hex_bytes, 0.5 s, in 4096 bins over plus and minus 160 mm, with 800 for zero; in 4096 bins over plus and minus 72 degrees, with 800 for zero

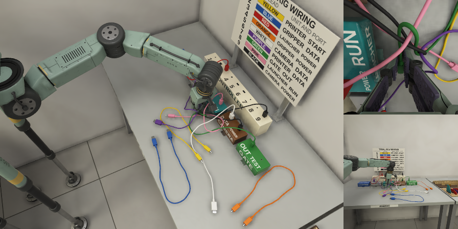R 108 874 649, -9 98 17, -89 0 -45, 11. Base. Camera 896, 0 82 57, 100 0 0

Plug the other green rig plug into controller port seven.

7DE8065DF800800800FF7800800800
